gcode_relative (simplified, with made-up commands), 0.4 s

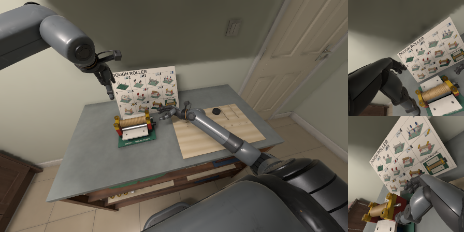R 598 -135 110, 11 97 -22, 95 -17 -27, 69, tips 17 4 124, 27 89 125, 6 89 125, -13 40 67. L 604 58 341, 0 0 -100, -100 0 0, 96, tips 17 13 122, 29 -106 123, 6 -107 125, -18 -107 121. Base. Head -22 47. Camera 124 -30 619, 63 -25 -74, -37 -93 0

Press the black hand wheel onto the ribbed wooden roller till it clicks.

T1 G91 G1 X-3.4 Y-38.5 Z71.9 A-7.6 B2.4 C-1.9 S69.8
